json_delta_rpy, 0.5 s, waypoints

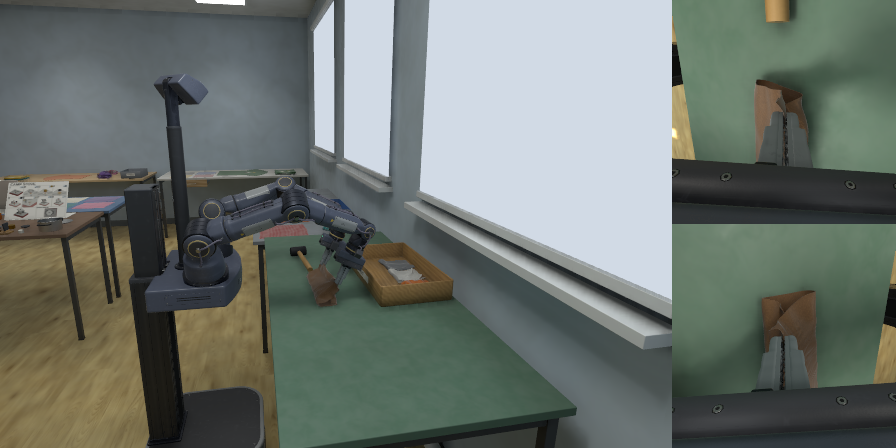R 550 -157 87, -44 -1 -90, -90 0 44, 2. L 531 86 77, -44 0 -90, 90 1 -44, 2. Base. Camera 260 -1587 688, 19 95 -25, 98 -19 0

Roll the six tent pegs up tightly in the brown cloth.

{"right": {"position": {"x": -0.9, "y": -1.0, "z": 0.3}, "rotation": {"roll": -0.1, "pitch": 0.0, "yaw": 0.0}, "grip": 0.00}, "left": {"position": {"x": -0.5, "y": 0.2, "z": 0.8}, "rotation": {"roll": 0.1, "pitch": -0.2, "yaw": 0.0}, "grip": 0.01}}
